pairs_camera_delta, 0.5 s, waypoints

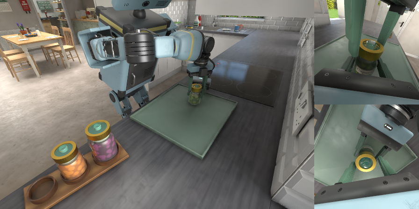R 204 -93 768, 2 81 58, 97 -17 20, 66. L 203 -55 795, -42 72 -56, -90 -23 38, 59. Base. Camera 1381, -2 -82 -57

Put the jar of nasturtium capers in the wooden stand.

R: position x=-1 y=+1 z=+1 rotation rx=-1.1 ry=-49.3 rz=-35.6 | L: position x=+0 y=+0 z=+0 rotation rx=+0.2 ry=+0.1 rz=-0.1 grip=-10
